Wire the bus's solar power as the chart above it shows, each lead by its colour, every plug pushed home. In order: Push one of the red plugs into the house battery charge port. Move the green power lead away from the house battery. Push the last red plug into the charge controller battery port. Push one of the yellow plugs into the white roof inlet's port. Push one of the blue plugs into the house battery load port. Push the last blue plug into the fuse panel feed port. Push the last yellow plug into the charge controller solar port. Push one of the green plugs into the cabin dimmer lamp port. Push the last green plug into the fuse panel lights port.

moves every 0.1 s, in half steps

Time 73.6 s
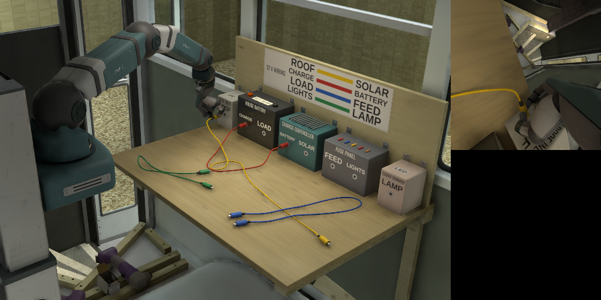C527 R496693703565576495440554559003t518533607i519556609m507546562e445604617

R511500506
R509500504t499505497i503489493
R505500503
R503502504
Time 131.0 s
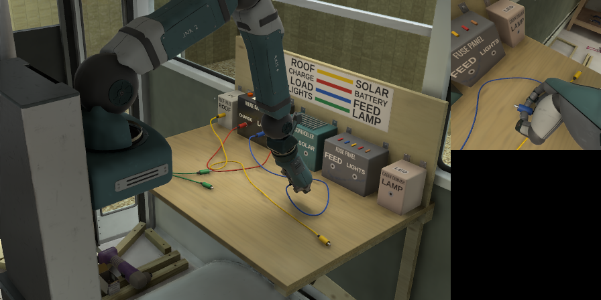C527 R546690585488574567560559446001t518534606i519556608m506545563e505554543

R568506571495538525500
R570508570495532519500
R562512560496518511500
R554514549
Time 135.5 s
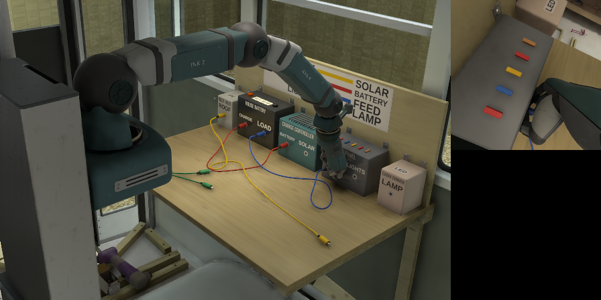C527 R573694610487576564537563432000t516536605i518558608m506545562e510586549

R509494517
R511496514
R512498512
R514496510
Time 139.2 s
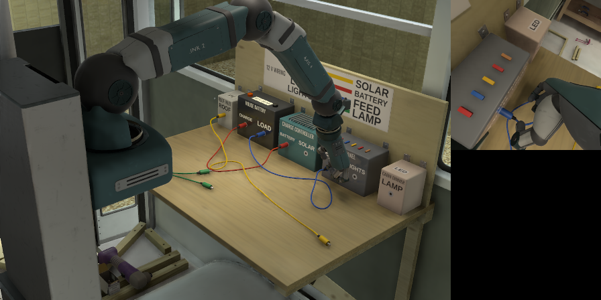C527 R571686597484577562551560439030t516516607i516578607m506544574e511568543

R487476429494442477500
R486482435491440475500
R487484441489440474500
R487486443487442474500
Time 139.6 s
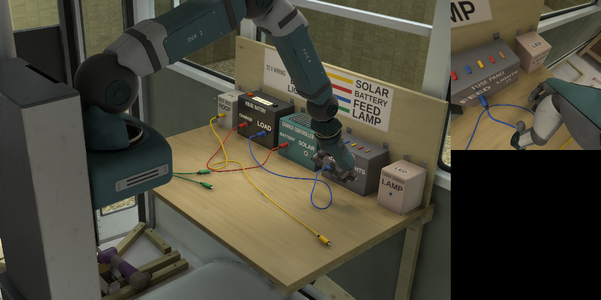C527 R568682582474584548583545466030t516516607i516578607m506544574e511556536

R486490448485442472500
R487492450485442472500
R487494450482444471500
R487496450480444471500
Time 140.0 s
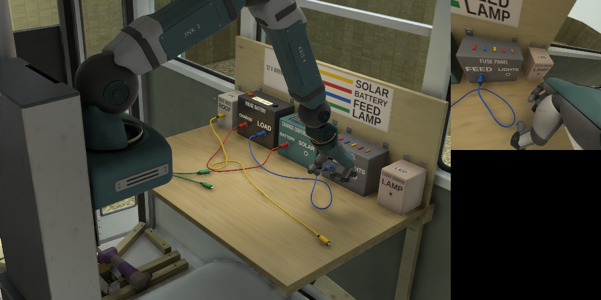C527 R565681570477594526597523502030t516516607i516578607m506544574e510549531

R485496450476446472500
R484498448476446470500
R484502448474448470500
R484506448472450469500
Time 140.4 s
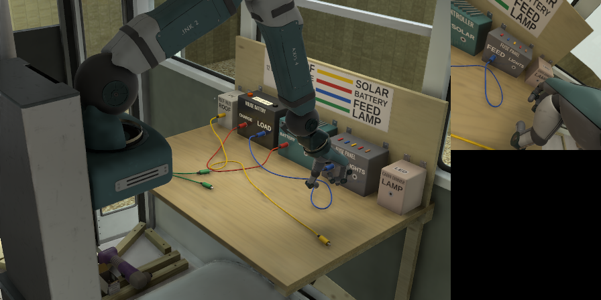C527 R562680558494600502592505539030t516516607i516578607m506544574e509546527

R484508446470450469500
R481514441467452467500
R480524437467456467500
R482542436468460471500
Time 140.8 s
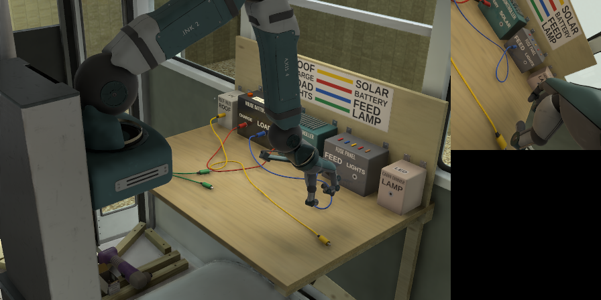C527 R559683545522596481573497569030t516516607i516578607m506544574e512547524

R487556443471468475500
R493556461481482485500
R498544480
R501524492
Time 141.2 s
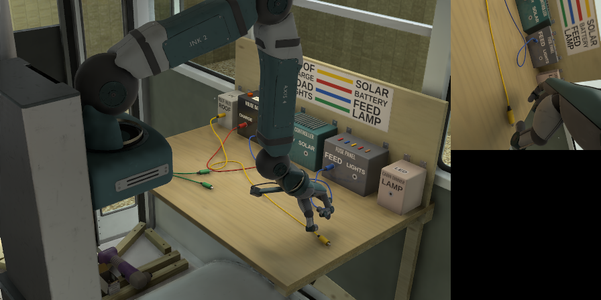C527 R558694536536589472561500579030t516516607i516578607m506544574e518558523

hold
R500500500
hold
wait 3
R507514493512514500500t501505499i501495500
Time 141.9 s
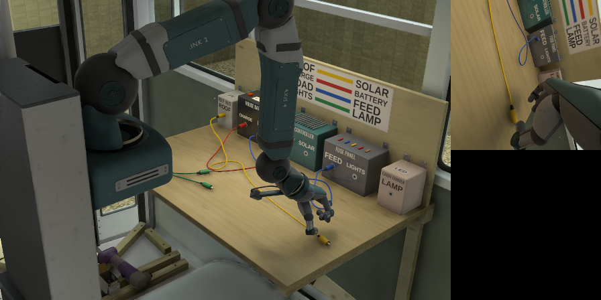C527 R558695536536589472562500579030t516516607i516578607m506544574e518558523

R514530487522526498500
R512536488522524498500i501495500
R509534492516518499500t500503500i500495500
R505526495510510500500i500495500
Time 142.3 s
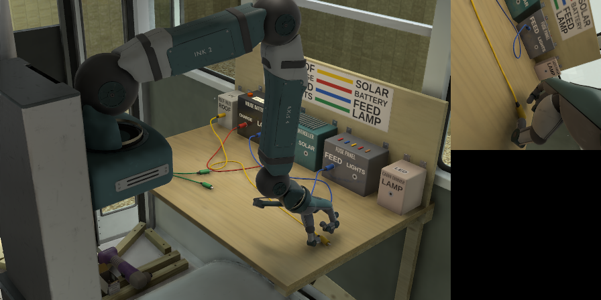C527 R560702534532592480574489567022t517521606i517572607m506544574e522567522

R504518497504504499500t500502500i500495500
R500510498t500502500i500495500
Rt501503501i501495500
Rt501503501i500495500
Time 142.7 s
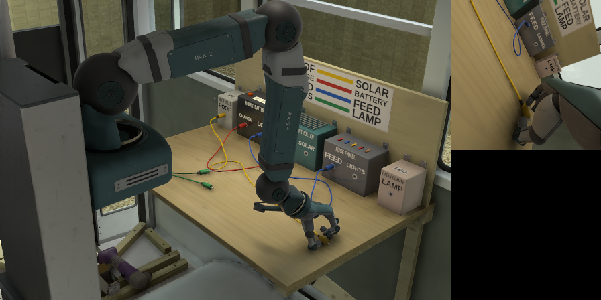C527 R560704533532593481575488565016t516524605i517566608m506544574e523569521

Rt501503501i500495500
Rt501504501i500495500
Rt502504501i501495500
Rt502504501i501495500
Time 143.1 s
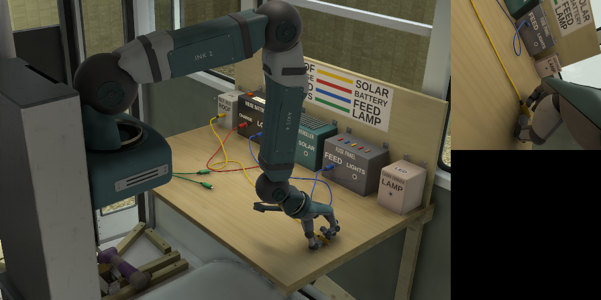C527 R560704533532593481575488565009t516527606i518560608m506543574e523569521

Rt501498501i500495500
Ri500495500
R502504500498498498500i500495500
R500504500491490494500i501495500
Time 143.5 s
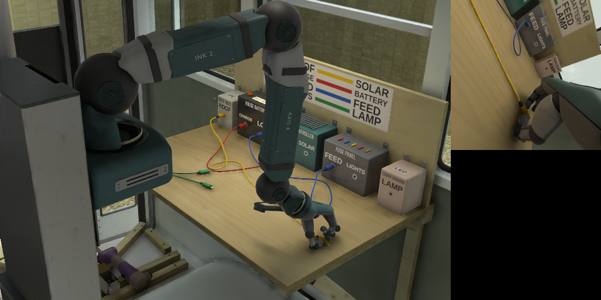C527 R561704533532593480575488566007t516527605i519555608m506543574e523570521

R498504500482480489500t501501501i500499499
R498504500472470483500t501504500i501498498m500500498
R498504502467466478500t501506499i501496497m500500497
R498504502470468479500m500500497
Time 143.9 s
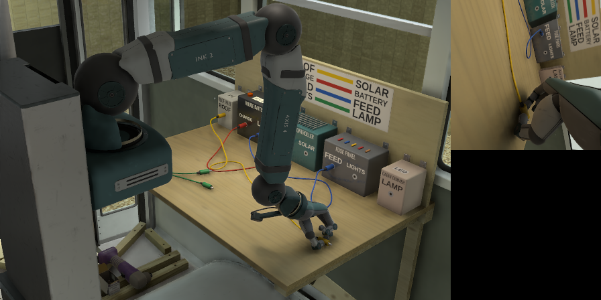C527 R561704533548583472559493580004t517530606i519554607m506544572e523572523

R498504502475476486500t501505498i501494497m500500497
R500504502485486495500t500504498m500500497
R500504500494494499500m500500497
hold
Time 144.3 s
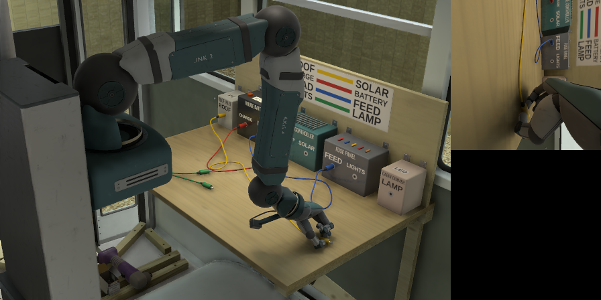C527 R561704533556577469549500587003t518531607i519555608m506544569e523573524

Ri501493497m500500497
hold
hold
Rm500500497
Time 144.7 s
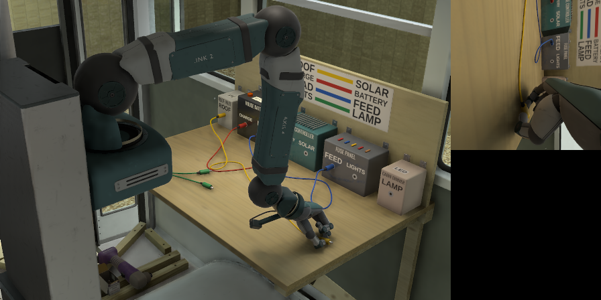C527 R561704533556577469549500587003t517531607i520555608m506544566e523573524

R500504500500502502500t500502499i500497499m500500499
R500504500503504507500t501500500i500499500m500500501
R502504498503506507500t500497500i500502500
R502504498t500496501i500503500
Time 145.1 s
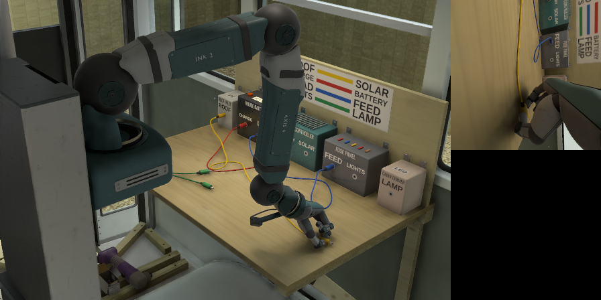C527 R561704533552580469552500586004t517531607i519556608m506544566e522571524

hold
Rt500499500
Rt500499500i500502501
Ri500502501
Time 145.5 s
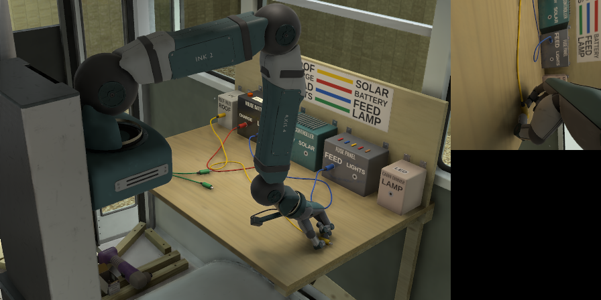C527 R561704533552580469552500585007t517529607i520557607m506544566e522571524

Rt501498500
Rt501505500i499497501m500500508
hold
Ri499496501
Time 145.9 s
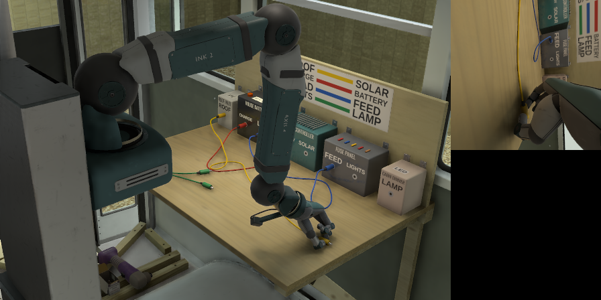C527 R561704533552580469552500585005t517530607i519556608m506543572e522571524

Rt501503498i501497498
Rt501509495i502491494m500500498
Rt502515491i503486490m500500497
Rt502515491m500500497
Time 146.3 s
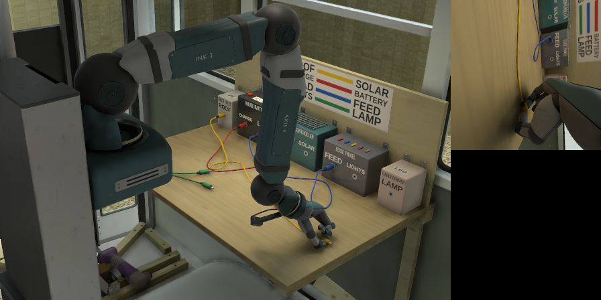C527 R561704533552580469552500585003t517532607i519557607m506544572e522571523

Rt502517491i503483490m500500497
R500502500m500500497
R500498500m500500497
R500492502
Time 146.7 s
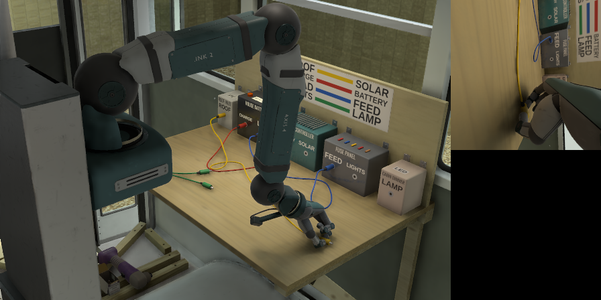C527 R561704533552580469552500585003t517532607i519556608m506544569e522571523

R500482502t502514491i503485490m500500497
R499476504t502510493i502489493m500500497
R499474508500498500500t501507495i501491495m500500497
R500478510i502491495m500500497
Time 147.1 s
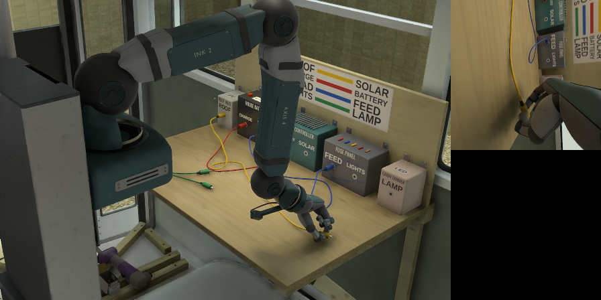C527 R561699534552580469551500586002t518533607i518556608m506544565e521567524

R501484508500498500500m500501498
R501490506
hold
hold
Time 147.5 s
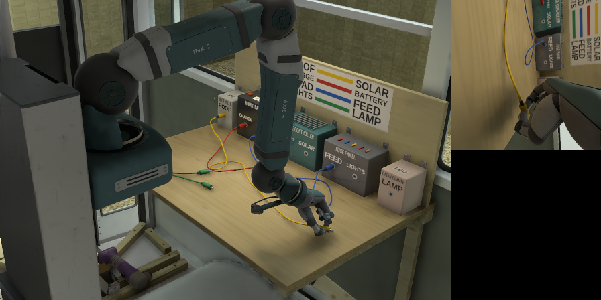C527 R561697535552580470551500586003t518533607i519556608m506545563e520564524

hold
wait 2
R497498525496490501500
R491496552490480502500
R486494576484470501500
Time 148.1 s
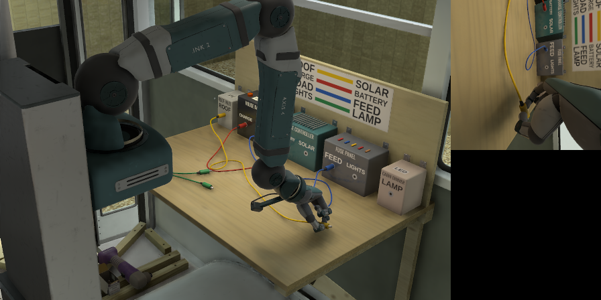C527 R561696541554579471544503590003t518533607i519556608m506545563e518563527

R480494591480462502500
R479494595476458500500
R477494596473456499500t500507495i501490494
R477496594473456499500t500509494i502489493
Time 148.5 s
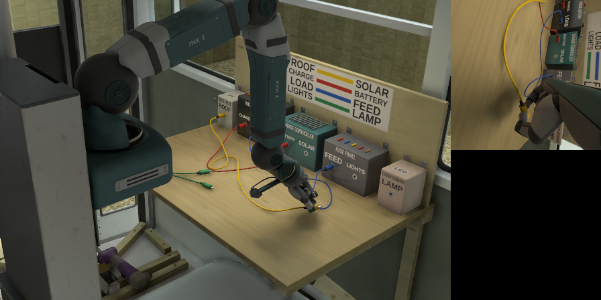C527 R557695561563574475515520597003t518533607i519556608m506545563e511561539

R477496594473456499500t500507495i502490494m500501499
R479496593473454499500t500509494i502489493
R479496593475454497500t500511493i500487492
R479496595475454497500t501512493i499486491
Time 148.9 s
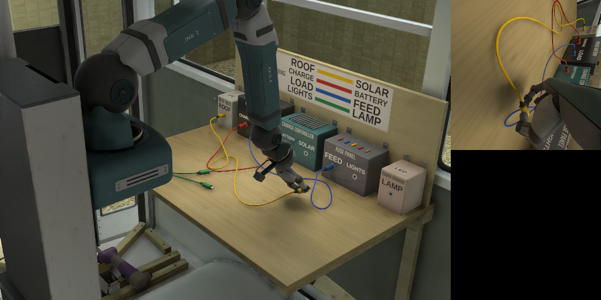C527 R553694581571568483483540590002t517533607i522556608m506545562e504560548

R480496599477456496500t502513493i500485490
R482496601479458496500t504515492i501483488
R484496603479460496500
R491498603483464497500t504515491
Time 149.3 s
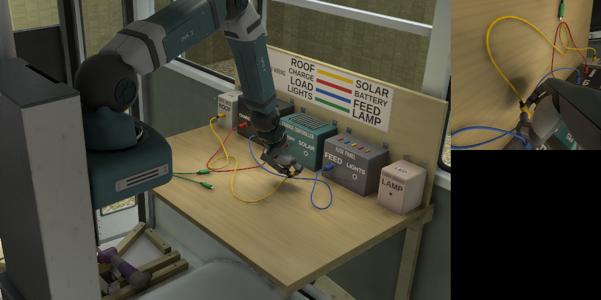C527 R550693600576565495460553575002t516533607i519556608m506546562e498563556

R498498600489472498500
R508498588494484499500
R515500572498492500500
R518500552
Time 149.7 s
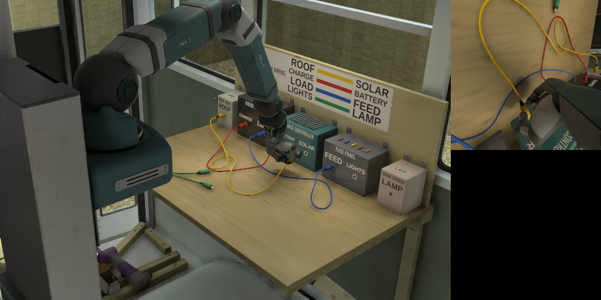C527 R552693622577564503448559562002t518533607i518556608m506546562e495572561

R519500535
R512500518t501513492i503484489
Rt501511494i503486491
Rt500507496i502489493
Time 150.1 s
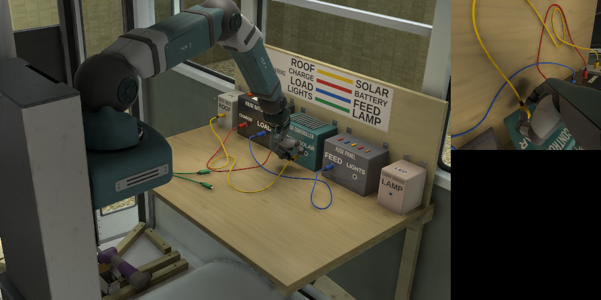C527 R555693627577564504448559562002t518533607i519556608m506546562e495576562

Rt500505497i501491494
hold
hold
R502500500497502505500
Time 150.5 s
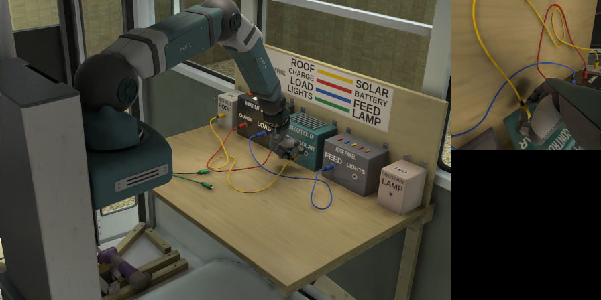C527 R555693627577564504448559562003t517533607i518556608m506545562e495576562

R502500500492504510500
R502502500484508515500
R502502498481510520500
R502502498479510520500
